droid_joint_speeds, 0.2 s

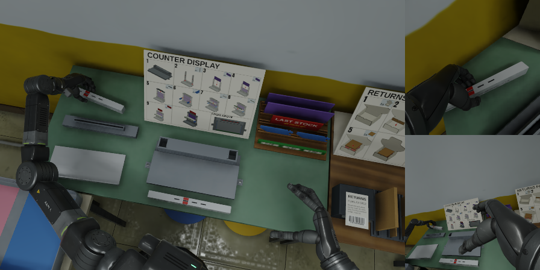R joints 104 48 -23 109 -79 79 -108, 445 -130 410, -7 86 -51, 96 19 19, 96, tips 15 -12 123, 21 106 124, 4 106 125, -13 107 122, -28 104 102. L joints 53 77 -10 52 92 -74 -20, 496 691 28, 5 -24 -97, -98 -20 0, 37, tips 15 -21 124, 21 -73 126, 4 -73 126, -12 -74 122, -27 -75 109. Torso joints 111. Base. Camera 238 -26 1163, 31 20 -93, 57 -82 2

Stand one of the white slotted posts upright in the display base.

[0.00, 0.00, 0.00, 0.00, 0.00, 0.00, 0.00, 0.00, 0.000, 0.000, 0.000, 0.000, 0.000, 0.000, 0.000, 0.000, 0.000, 0.000, 0.000, 0.000, 0.000, 0.000, 0.000, -0.12, 0.00, 0.03, 0.01, 0.06, 0.07, -0.02, 0.61, 0.000, 0.000, 0.000, 0.000, 0.000, 0.000, 0.000, 0.000, 0.000, 0.000, 0.000, 0.000, 0.000, 0.000, 0.000, 0.000, 0.000, 0.000, 0.00]
